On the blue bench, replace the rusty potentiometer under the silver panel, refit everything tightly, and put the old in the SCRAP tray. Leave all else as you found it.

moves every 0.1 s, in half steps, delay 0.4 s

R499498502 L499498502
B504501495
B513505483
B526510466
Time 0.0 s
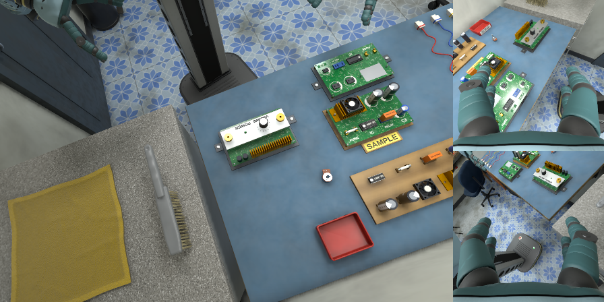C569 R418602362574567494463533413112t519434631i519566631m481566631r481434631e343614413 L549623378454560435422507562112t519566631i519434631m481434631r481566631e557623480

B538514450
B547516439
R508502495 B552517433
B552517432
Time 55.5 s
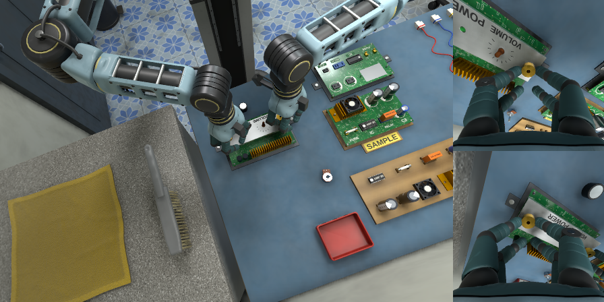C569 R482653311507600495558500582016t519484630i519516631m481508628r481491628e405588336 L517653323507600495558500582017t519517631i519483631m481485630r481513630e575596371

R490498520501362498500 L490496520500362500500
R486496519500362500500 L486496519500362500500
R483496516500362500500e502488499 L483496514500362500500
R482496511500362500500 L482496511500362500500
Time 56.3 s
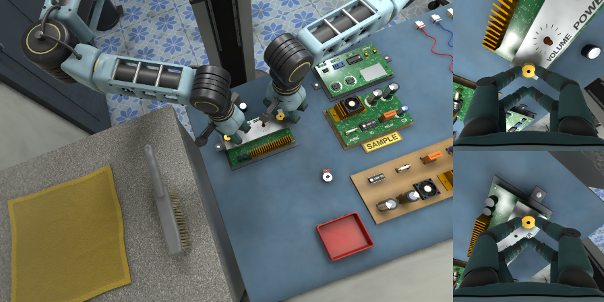C569 R480653318504600508411500546015t519484630i519516631m481506628r481494627e405587336 L515653330504600508411500546015t519516630i519484631m481493628r481505627e574603373

R483496493500374500500 L483496493498374499500
R488496492500388500500 L488496492500388500500
R492496493500416500500 L492496493500414500500
R495496496500442500500 L495496494500442500500
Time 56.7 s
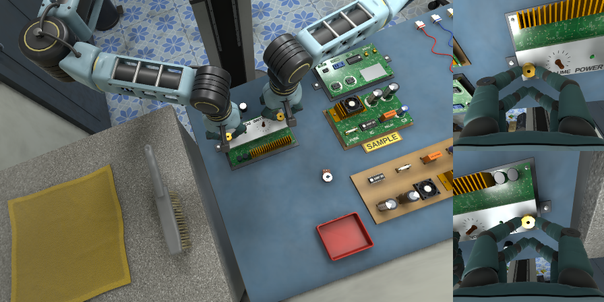C569 R476653318497600508406500465015t519484630i519516631m481506628r481494627e405586336 L511653331497600508406500465015t519516631i519484631m481493628r481505627e572607374

R498496499500470500500 L498496499498470499500
hold
R499496502498496499500
hold
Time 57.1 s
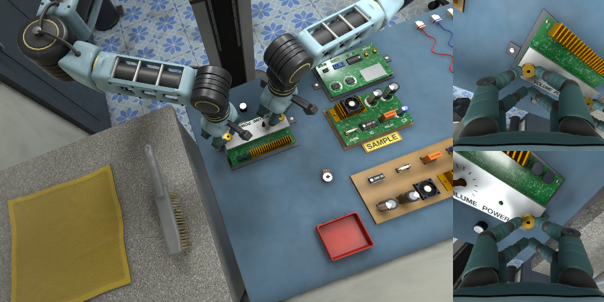C569 R474653316493600505445500417015t519484630i519516631m481506628r481494627e406586336 L509653329493600505445501416015t519516631i519484631m481493628r481505627e571609374

hold
R501496504500504500500t500508497i500487495m500496498r500504498 L501496502501504498500t500492497i500512495m500504498r500496498
R501496504500512500500t500503499i500496498m500499499r500501499 L503496505501510498500t500497499i500504498m500501499r500499499
R504496507500536500500t500499500i500501500m500501500r500499500 L504496507500534500500t500501500i500499500m500499500r500501500
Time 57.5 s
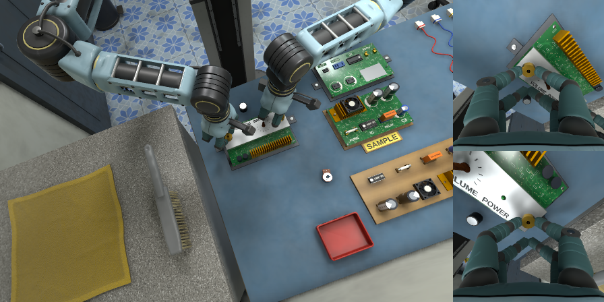C569 R474653316492600504453500412015t519484630i519516631m481506628r481494627e406585336 L509653328492600504453500412015t519515631i519484631m481493628r481505627e571609374

R505496510500564500500t500497500i500503500m500503500r500497500 L507496511500564500500t500503500i500497500m500497500r500503500
R511498512500598500500t500495500i500505500m500505501r500495501 L511498512500598500500t500505500i500495500m500495501r500505501
R515500513500622500500t500494500i500505500m500510502r500490502 L515500513500622500500t500506500i500494500m500491502r500511502
R517500511498636499500t500497501i500503500m500511503r500489503 L518500510500636500500i500496500m500490503r500512503
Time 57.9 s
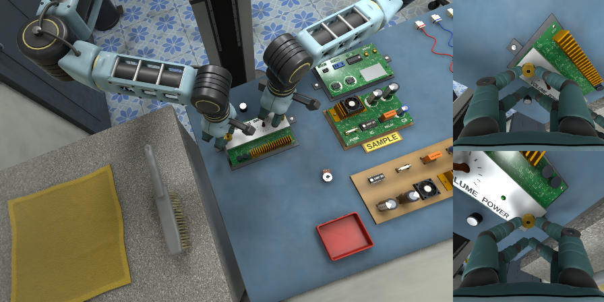C569 R474653316492600505449500414017t519483631i519517631m481507628r481493628e406585336 L509653329493600505449501414016t519516631i519484631m481492628r481506627e571609374

R519500508498642499500t499499500m500510502r500491502e500502500 L521500506500642500500t500501500m500491502r500510503
R520500502498644499500r500494502 L520500502500642500500r500507502
R520500497500644500500m500504501r500496501 L521498500499644502500
R519498493501644498500 L518498495499644502500m500498501
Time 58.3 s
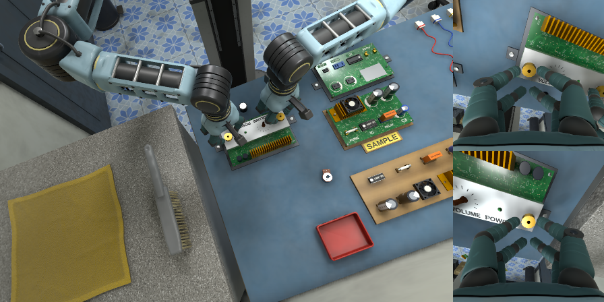C569 R476653318496600508410500457028t519478631i519522631m481513629r481487629e406587336 L511653330497600508410501457027t519522631i519478631m481486629r481513628e572606373

R517498491500642500500 L517498491500644500500
R514500488500642500500 L513500485500642500500r500501500
R511500484500644500500 L509500484500642500500
R505500483500644500500 L506500481500644500500
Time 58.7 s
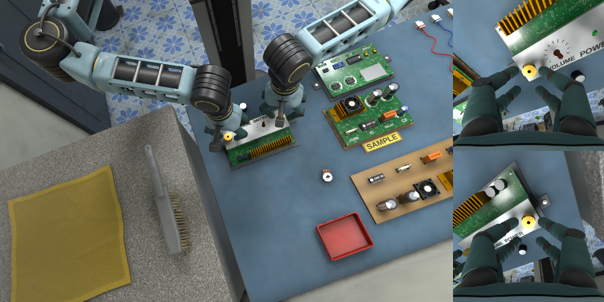C569 R480653318503600508409500541028t518478631i519522631m481521631r481479631e405587336 L515653330503600508409500541029t519522631i519477631m481479630r481521631e574601373

R501498482500644500500e502494499 L501498482500644500500
R497498482500642500500e502492499 L497498482500642500500
R493498483498636499500e502496499 L494498484500636500500
R491500487498612499500 L493500488500612500500
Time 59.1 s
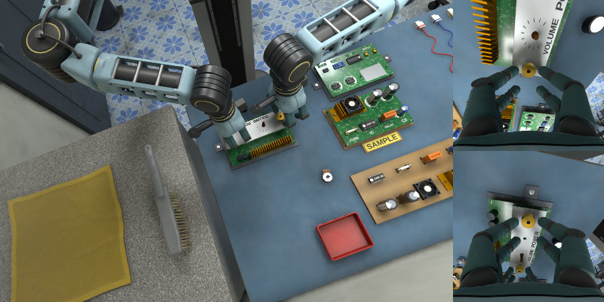C569 R482653315508600502472500596028t518478631i519522631m481522631r481478631e405588336 L517653328508600502472500596029t519522631i519477631m481478631r481522631e574598372

R492500491500582500500 L492500491499582502500
R495498496500548500500 L495498496499548502500
hold
hold
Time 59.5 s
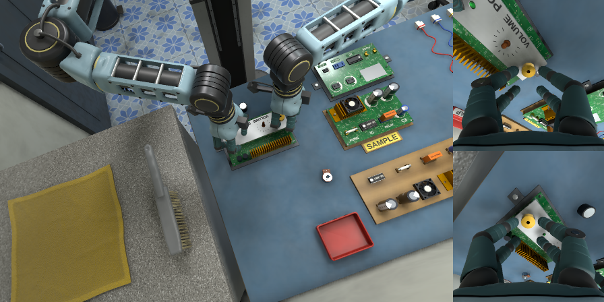C569 R482653312508600496545500589028t518478631i519522631m481522631r481478631e405587336 L517653324508600497544500590029t519522631i519477631m481478631r481522631e575596371

hold
hold
R499500502t500504500i500494500m500495500r500505500 L499500502499498498500t500495500i500505500m500505500r500496500
R499500502502498501500
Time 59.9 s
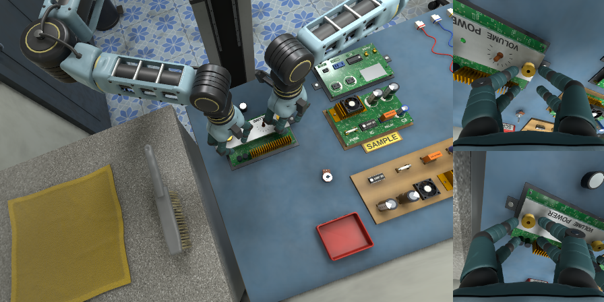C569 R481653311506600493575500566028t518478631i519522631m481522631r481478631e405587336 L516653323505600494575500566029t519522631i519477631m481478631r481522631e575595371

Rt500504500m500495500r500505500 L499500502499498498500i500505500m500506500r500496500
R501500502500494500500t500504500i500495500m500495500r500505500 L499500502500494500500t500495500i500505500m500505500r500496500
R503500505500480500500t500504500i500499499 L501500504500480500500i500502500r500496500
R504500507500460500500t500501499i500496498m500498499r500502499 L504500507500460500500t500497499i500506498m500505498r500496499
R505500510500426500500t500505498i500490496m500493497r500507497 L505500512500426500500t500493497i500512495m500510495r500491496
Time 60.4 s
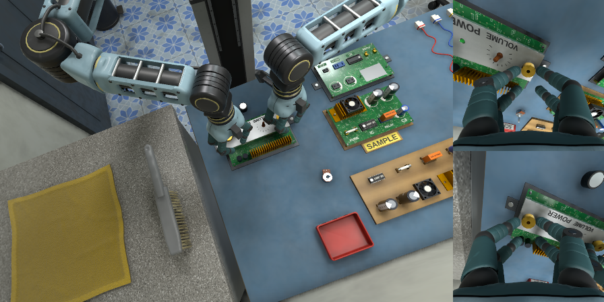C569 R481653311505600494574500567021t518481631i519518631m481518631r481482631e405588336 L516653323506600493574500567021t519518631i519481631m481482631r481519631e575595371

R506498514500396500500t500508496i500484494m500487494r500512494 L506498514500396500500t500490495i500517492m500514493r500487494
R504498520500374500500t500510496i500483493m500487494r500513494 L505498518500376500500t500491496i500516493m500511495
R502496521500366500500t500509497i500483494m500490496 L504496522500366500500t500490496i500516494m500508497r500492497
R498496522501364498500r500506498 L499496523500362500500
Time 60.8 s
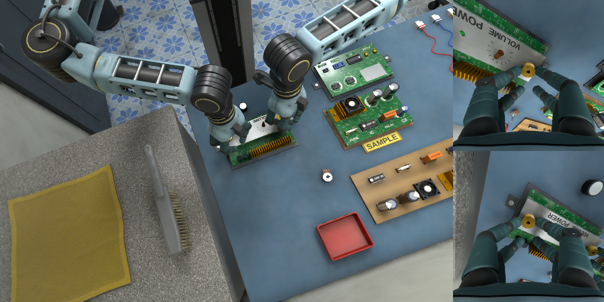C569 R482653311506600495558500582018t518483630i519517631m481513630r481487630e406588336 L517653324507600495558500582017t519516631i519483631m481488630r481513630e575595371

R494496521501362498500m500494498 L496496522501362498500e494524505
R490496520500362500500i500483493 L490496520501362498500
R487496517498362499500 L487496517500362500500
R483496514500362500500 L485496514500362500500
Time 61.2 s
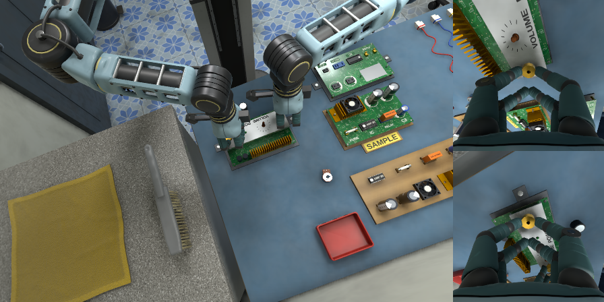C569 R482653314508600501494500600015t518484630i519516631m481506627r481494627e405588336 L517653326509600501494500600015t519516630i519484630m481495627r481507627e574597371

R482496511500362500500 L482496511500362500500
R479496506500362500500 L481496507500362500500
R480496503498362499500 L480496504500362500500
R480496498500362500500e502488499 L479496500500362500500
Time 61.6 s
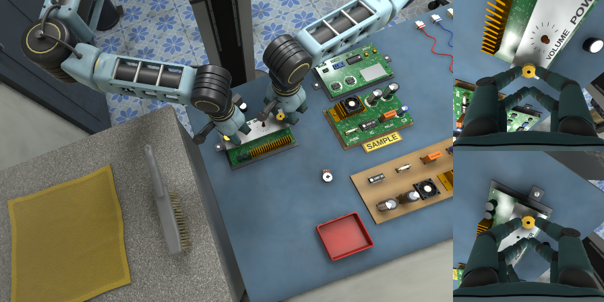C569 R480653318505600507416500555015t518484630i519516631m481506628r481494628e405588336 L515653330505600508416500555015t519516630i519484631m481495627r481507627e573602372

R480498496500364500500e502490499 L480498496500364500500
R483498493500374500500e502488499 L483500493500374500500
R488498492500388500500 L488498492500388500500
R492498493500416500500 L492498493500416500500
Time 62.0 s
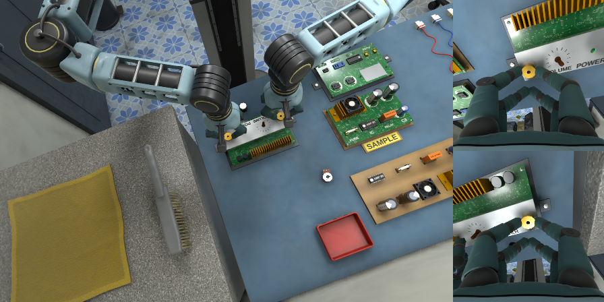C569 R477652318498600508403500475015t518484630i519515631m481506628r481494628e405587336 L512653331497600509403500475015t519516630i519484631m481495627r481507628e573605373

R493498496500442500500 L495498496500444500500
R496498499500468500500 L496500499500470500500
hold
L499498502
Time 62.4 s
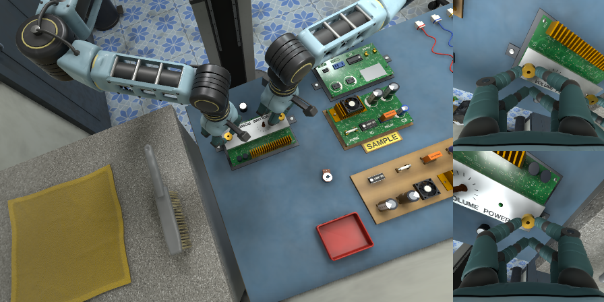C569 R474652317493600505441500419015t518484630i519515631m481506628r481494628e406585336 L509653329492600505442500419015t519516630i519484631m481495627r481507628e572608374

hold
hold
R497484511 L497484511
R490472526 L490472526
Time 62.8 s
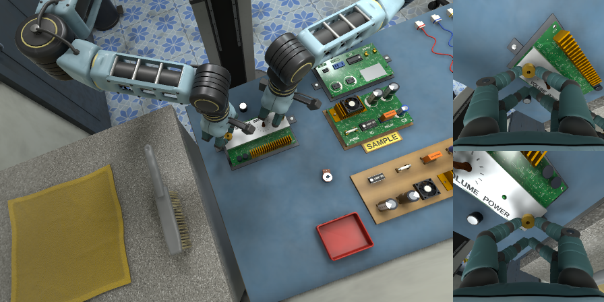C569 R474652316493600504453500412015t518484630i519515631m481506628r481494628e405585336 L509653328492600504453500412015t519516630i519484631m481495627r481507628e572609374

R479474556 L479474556
R468490585 L470490585
R467510597 L467510597e504528520
R469528591 L469528591
R479548563 L479548563
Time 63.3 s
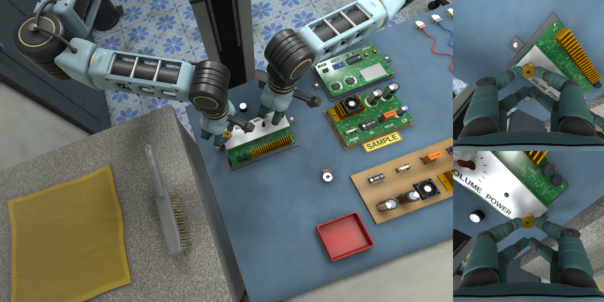C569 R473650318493600504453500412015t518484630i519515631m481506628r481494628e404584336 L508651330491600504453500412015t519516630i519484631m481495627r481507628e572608374

R488562534 L488562532
R497558511 L497558511
R499546504 L499546504
R499526502 L499526504
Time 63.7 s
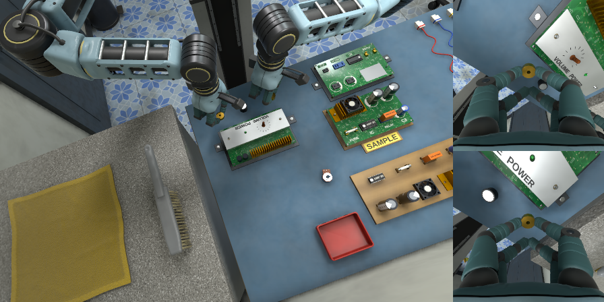C569 R468651332493600503453500412015t518484630i519515631m481506628r481494628e397584338 L503651345492600504453499412015t519516630i519484631m481495627r481507628e574612378

hold
hold
hold
hold
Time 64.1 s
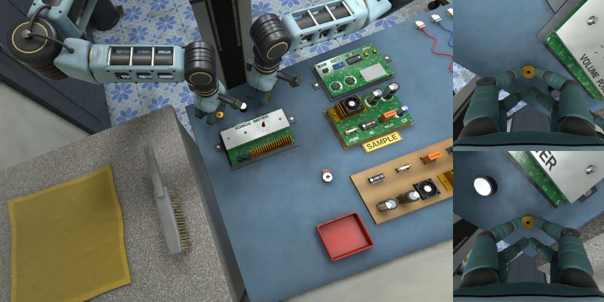C569 R467661336492600504453500412015t518484630i519515631m481506628r481494628e396589339 L502662348492600505453500412015t519516630i519484631m481495627r481507628e574616381

Rt500505499i500492497m500497499r500503499 Lt500495499i500508498m500503499r500497499
Rt500499500i500499500m500499500r500499500 L502498501500498500500t500499500i500499500m500499500r500499500
Rt500498500i500502500m500502500r500498500 Lt500502500i500498500m500498500r500502500
R499494502t500496500i500504500m500504500r500496500 L499494502t500504500i500496500m500496500r500504500
R499476502t500490500i500511499m500515501r500486501 L499476502499500498500r500504500
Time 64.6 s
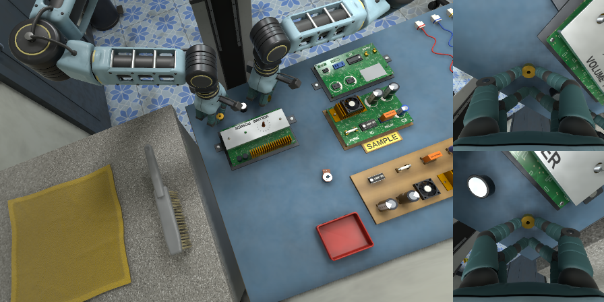C569 R467662336493600504453500412015t518484630i519515631m481506628r481494628e396589339 L502662349492600505453500412015t519516630i519484631m481495627r481507628e574616381

R501454502t500478501i500522500m500528503r500473503 L504454499499498498500m500496501r500505501
R507428498i500521500m500529503r500472503 L520438489498480501500m500491502r500507502
R514418494498496499500 L538434478496456507500i500499500m500490503r500508502
R534430483499476498500m500512500r500489500 L558440465494430513500t500501500m500491502r500507502
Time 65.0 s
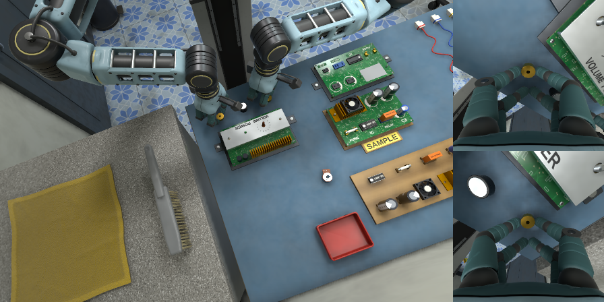C569 R467662336493600504453500412022t518480630i519518631m481509628r481490628e396589339 L502662348492600505453500412022t519519631i519481631m481492627r481510628e574616381

R551454476499454496500 L573450457493412517500m500494502
R567478466500440494500r500497500 L583458452492402519500r500503501
R574492462500434494500 L586460449490398520500m500498501
R577498458500434494500 L588462451487398517500
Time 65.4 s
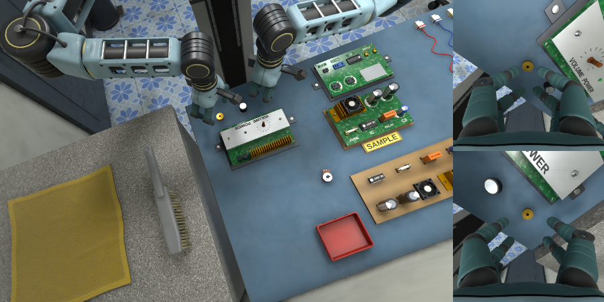C569 R468650335493600503454500411063t518460631i519539631m481537631r481463631e397584338 L506652346489599501468498405025t519520631i519479631m481484630r481517630e578612382

R577500460498434493500 L590460452484398512500m500499500
R572500461498438491500 L588460455481398509500
R565502463498442491500 L588460455479398506500
R550512473498456493500 L583464458480402504500
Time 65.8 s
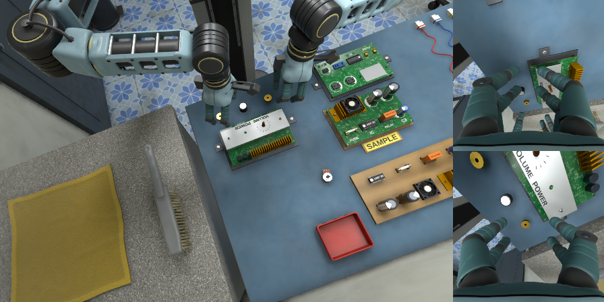C569 R480646329495600502488501401065t518459631i519541631m481541631r481460631e408583336 L520644337481597487527492404026t519521631i519479631m481480631r481521631e588610392

R532518483497472495500 L576466462482410505500
R515518492499486498500 L564472469484428504500
L547478476489446503500
L525486487494468500500
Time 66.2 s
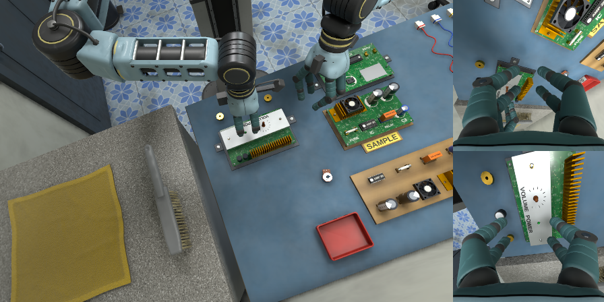C569 R492646322499600501525501403065t518459631i519541631m481541631r481459631e418584335 L536637328490594467578486438026t519521631i519479631m481479631r481521631e593607399

L510492495496484499500
hold
hold
hold
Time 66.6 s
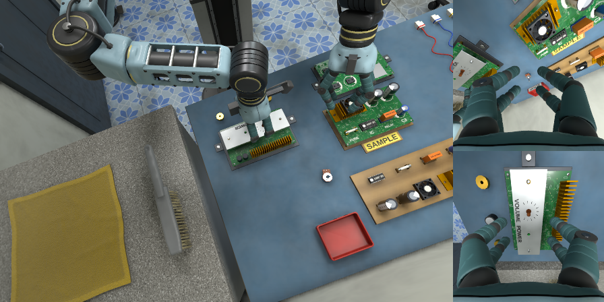C569 R496649320500600500534500406065t518459631i519541631m481541631r481459631e421585335 L547633322504591458596485477026t519521631i519479631m481479631r481521631e594606399

hold
hold
R496498501 L495500503
hold
hold
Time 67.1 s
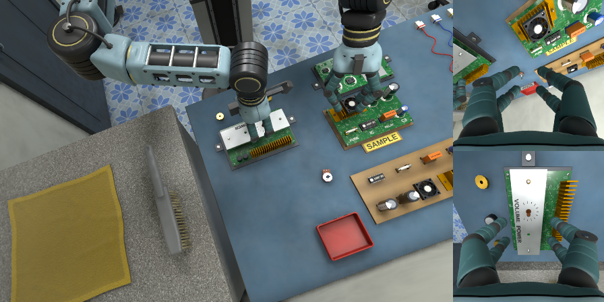C569 R496649320500600500534500406065t518459631i519541631m481541631r481459631e421585335 L548632322506590457597484481026t519521631i519479631m481479631r481521631e594606399

hold
R499514504
R499528504
R499536502
R498534501
R498530501
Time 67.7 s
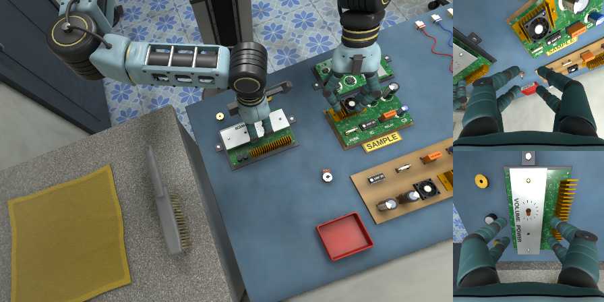C569 R495649320500600500533500406065t518459631i519541631m481541631r481459631e420585335 L548632322506590457597484481026t519521631i519479631m481479631r481521631e593606399

R497526503498500499500
R497518503
R498508501
hold
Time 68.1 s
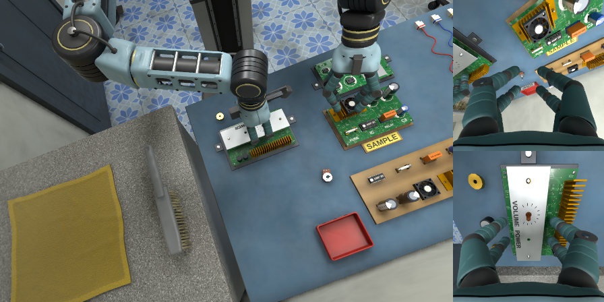C569 R495655320500600500533500406065t518459631i519541631m481541631r481459631e421588335 L548632322506590457597484481026t519521631i519479631m481479631r481521631e593606399

hold
hold
Rt500511500i500488500m500488500r500512500
hold
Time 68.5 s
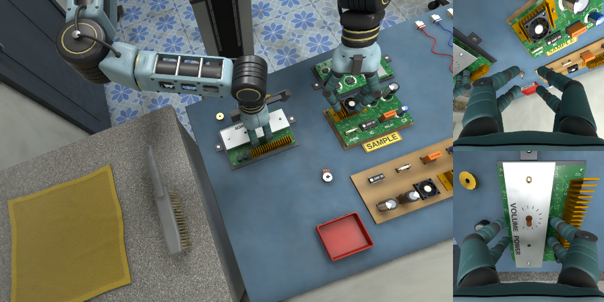C569 R495658320500600500533500406065t518459631i519541631m481541631r481459631e421589335 L548632322506590457597484481026t519521631i519479631m481479631r481521631e593606399

Rt500500499i500498500m500498500r500502500
Rt500503499i500492499m500493499r500507499
Rt500510498i500483497m500483497r500516497
Rt500516497i500476494m500475494r500525494
Rm500477494
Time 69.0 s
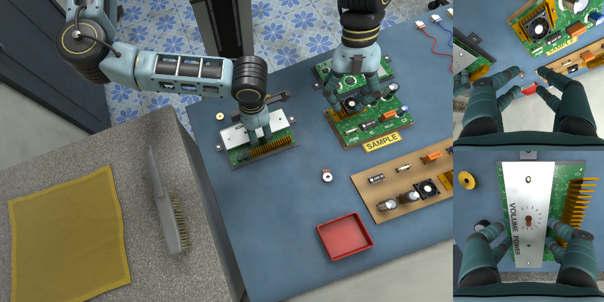C569 R495658320500600500533500406055t518464631i519535631m481535631r481465631e421589335 L548632322506590457597484481026t519521631i519479631m481479631r481521631e593606399

R498496501
R498494501
R498492501
R499490504
R499486504
R498480501
R498474501
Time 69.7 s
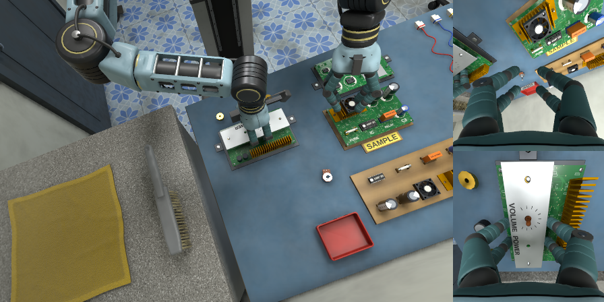C569 R495657320500600500533500406050t518466631i519533631m481533631r481466631e421589335 L548632322506590457597484481026t519521631i519479631m481479631r481521631e593606399

R498468501
R499462502e501474498
R498460501e501474498
R498464501
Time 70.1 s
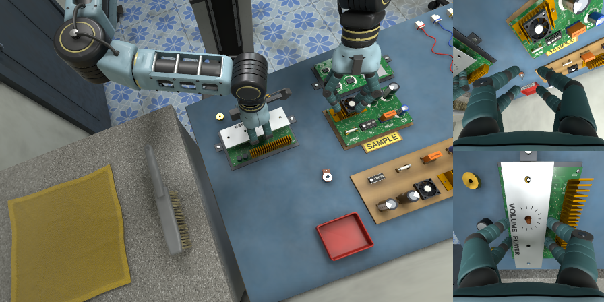C569 R495655320500600500533500406050t518466631i519533631m481533631r481466631e421588335 L548632322506590457597484481026t519521631i519479631m481479631r481521631e593606399

R498472501
R499484502
hold
hold
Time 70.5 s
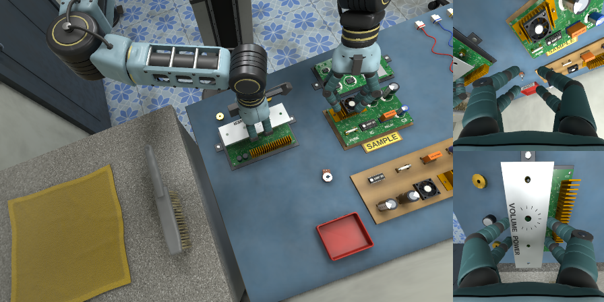C569 R495649320500600499533499406050t518466631i519533631m481533631r481466631e420585335 L548632322506590457597484481026t519521631i519479631m481479631r481521631e593606399

hold
R478494498
R455490491 L493498502
R429484481 L475502501499500502500
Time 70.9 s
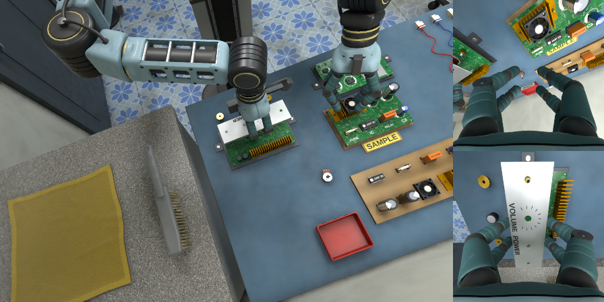C569 R495646320500600500533500406050t518466631i519533631m481533631r481466631e420583335 L548632322506590457597484481026t519521631i519479631m481479631r481521631e593607399

R409480475 L450504500498500506500
R396476471 L421510497498498508500
R390474469 L399512497495498511500
R388474469 L382516496495498511500
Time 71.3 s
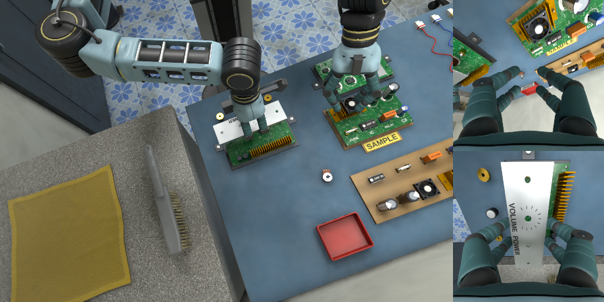C569 R491645319500600499534499406050t518466631i519533631m481533631r481466631e417583335 L548632322506590457597484481026t519521631i519479631m481479631r481521631e593607399

R388474469 L376516496494498513500
R394476470 L374518496494498513500
R402478473 L376518496494500515500
R421482478 L389522496494500513500
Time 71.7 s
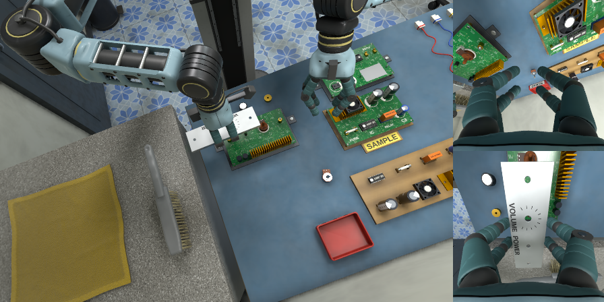C569 R474641314501600499534499406050t518466631i519533631m481533631r481466631e402581337 L534634321502589455598489482026t519521631i519479631m481479631r481521631e589610393

R442486485 L405528497494500513500
R467490492 L437536500
L466542502
L489532503499500502500
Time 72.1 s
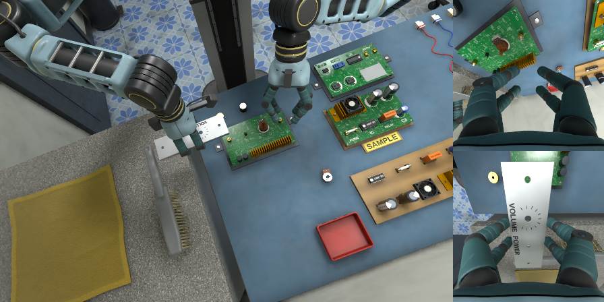C569 R454637308501600500534499406050t518466631i519533631m481533631r481466631e386580344 L509638319495588452599497483026t519521631i519479631m481479631r481521631e574618382

R501498502
hold
hold
hold
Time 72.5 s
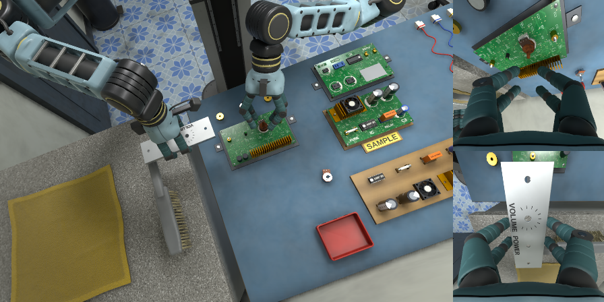C569 R449636306501600500534500406050t518466631i519533631m481533631r481466631e383579345 L501645319492587451599500484026t519521631i519479631m481479631r481521631e569622381

hold
hold
R503498503 L504498501
hold
R503498503 L504498501
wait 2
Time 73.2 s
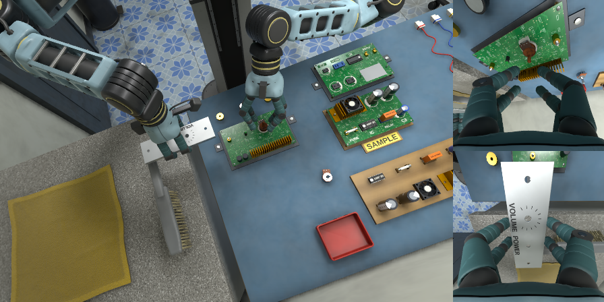C569 R449636306500600500533500406050t518466631i519533631m481533631r481466631e383579345 L501645319492587451599500484026t519521631i519479631m481479631r481521631e569622381

hold
L501512504
L501524504
L501530504e505504510
L501528504
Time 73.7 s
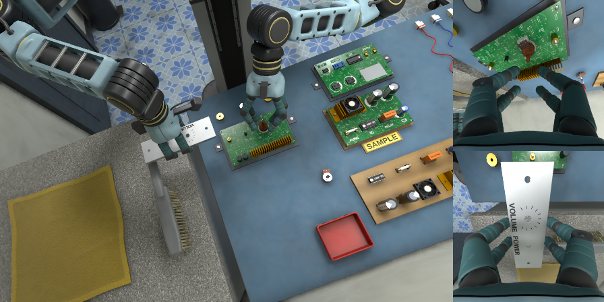C569 R450636306500600500533500406050t518466631i519533631m481533631r481466631e383579345 L501645319492587451599500484026t519521631i519479631m481479631r481521631e569622381

L499526504
L499524502
L499516502
hold
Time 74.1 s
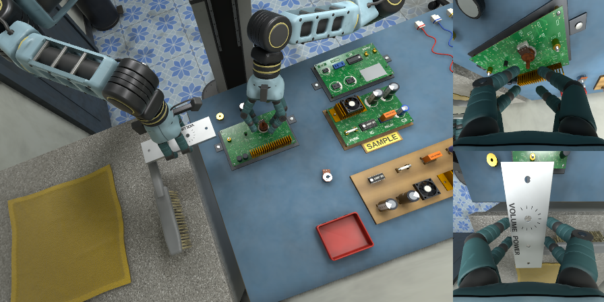C569 R450636306500600500533500406050t518466631i519533631m481533631r481466631e383579345 L501650319492587451599500484026t519521631i519479631m481479631r481521631e570622383

hold
L501498502
hold
Lt500496500i500505500m500505500r500496500
